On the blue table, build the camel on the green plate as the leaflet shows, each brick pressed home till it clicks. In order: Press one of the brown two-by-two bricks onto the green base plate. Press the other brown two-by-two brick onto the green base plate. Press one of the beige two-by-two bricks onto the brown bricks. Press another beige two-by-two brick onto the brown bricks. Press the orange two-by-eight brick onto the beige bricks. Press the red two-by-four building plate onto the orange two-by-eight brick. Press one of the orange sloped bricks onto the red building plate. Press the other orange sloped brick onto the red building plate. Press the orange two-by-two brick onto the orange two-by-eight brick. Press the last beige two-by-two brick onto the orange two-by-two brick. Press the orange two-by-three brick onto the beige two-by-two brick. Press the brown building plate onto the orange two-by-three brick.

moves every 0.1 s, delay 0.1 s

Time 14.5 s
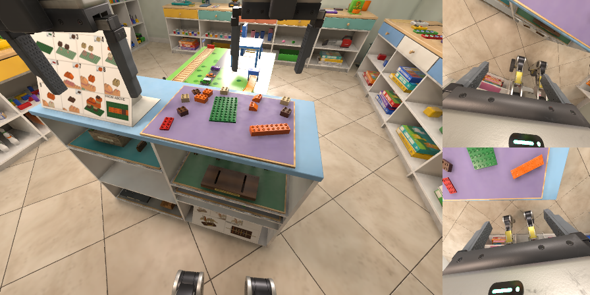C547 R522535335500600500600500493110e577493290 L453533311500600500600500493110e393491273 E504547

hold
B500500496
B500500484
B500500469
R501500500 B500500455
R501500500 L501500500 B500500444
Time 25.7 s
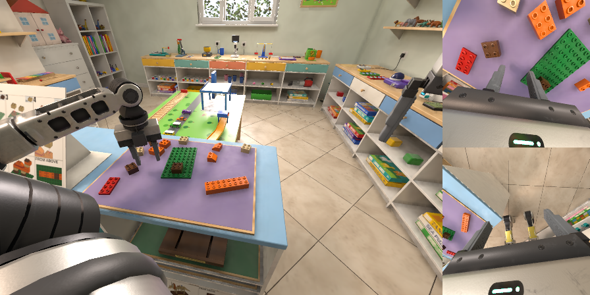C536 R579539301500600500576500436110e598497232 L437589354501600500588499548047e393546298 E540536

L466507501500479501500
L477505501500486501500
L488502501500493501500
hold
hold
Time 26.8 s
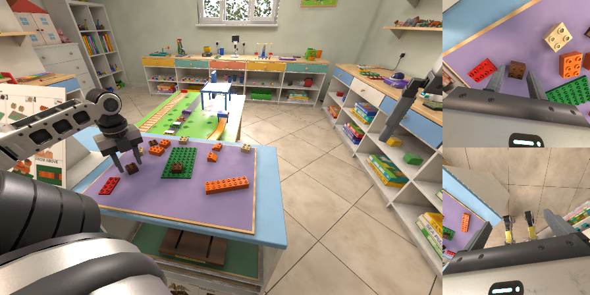C536 R579539301500600500576500436110e598497232 L426597355500600500574500567047e391549292 E540536

L500502500500500500460
L500501500500500500468
hold
L502499500500501500500
L510494503500506500500
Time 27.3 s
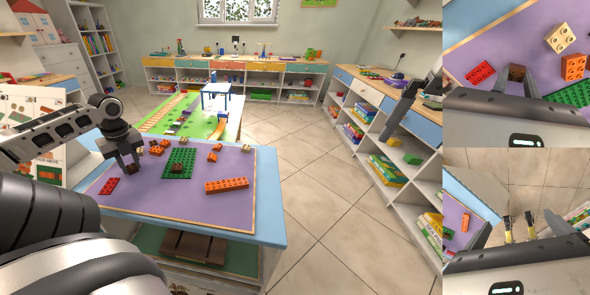C536 R579539301500600500576500436110e598497232 L427598355500600500574500567031e391549292 E540536

L520488508500512500500
L533486513500518500500
L544488517500522500500
L549490519500523500500
L550491519500524499500
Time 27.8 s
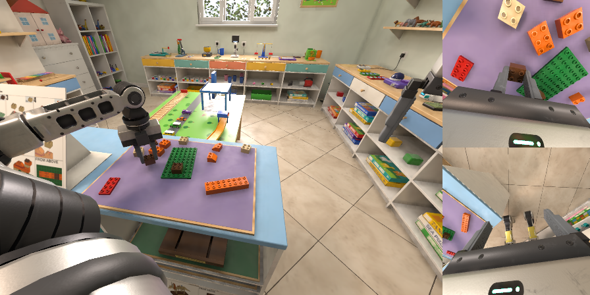C536 R579539301500600500576500436110e598497232 L446591362499600500593501537031e398540309 E540536

L547495518500524499500
L542500516500523500500
L528507511500518500500
L514512506501512499500
L504509502501506499500
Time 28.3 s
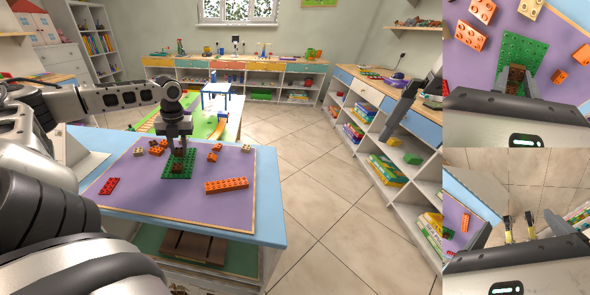C536 R579539301500600500576500436110e598497232 L464592369500600500600500502031e410532322 E540536

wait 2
L500500500500500500500
hold
L500501500
L500503500
L499508500
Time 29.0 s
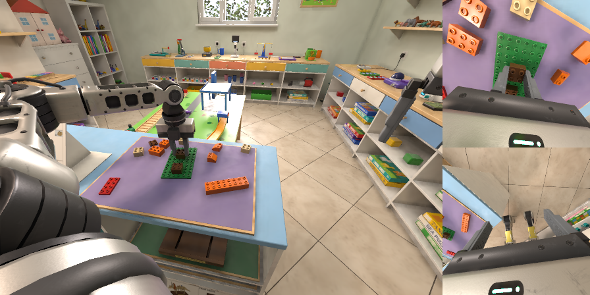C536 R579539301500600500576500436110e598497232 L465594370500600500600500499031e411532323 E540536

L499515500
L500512500
L500504500
L500501500
hold
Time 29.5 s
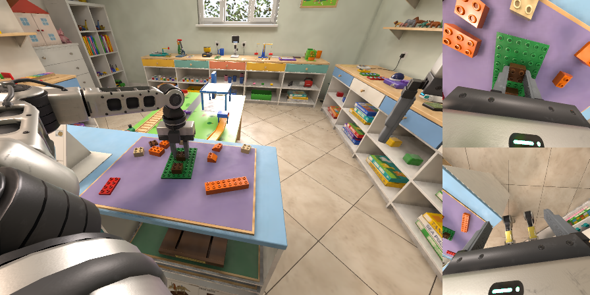C536 R579539301500600500576500436110e598497232 L465596370500600501600500499031e411532323 E540536

hold
L500501500499500500510
L500501500499500500506
hold
hold
L500497500500500500516
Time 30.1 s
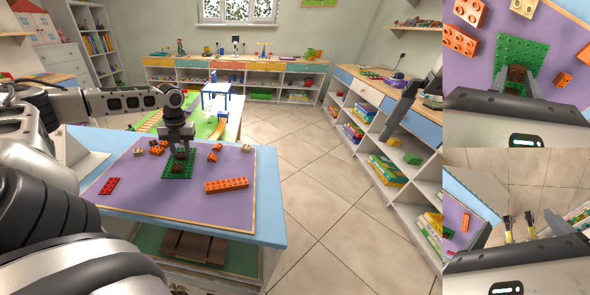C536 R579539301500600500576500436110e598497232 L465596370500600500600500499037e411532323 E540536

L498485501
L492473502500498500500
L472475505500495500500
L452484509500493500488
L442493511500492500500
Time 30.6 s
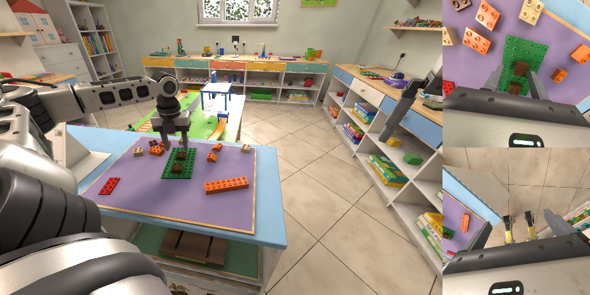C536 R579539301500600500576500436110e598497232 L456587371500600500600500504053e405534318 E540536

Re500500499 L442500511500491501500e485515482
L445506510500491501500
L452510510500492500500
L465514507500493501500
L479514504500495501500
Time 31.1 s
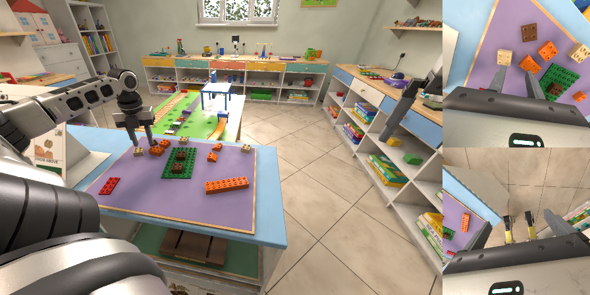C536 R579539301500600500576500436110e598497232 L427589377501600500598499520041e400539310 E540536

L491509502
hold
hold
hold
L500510499
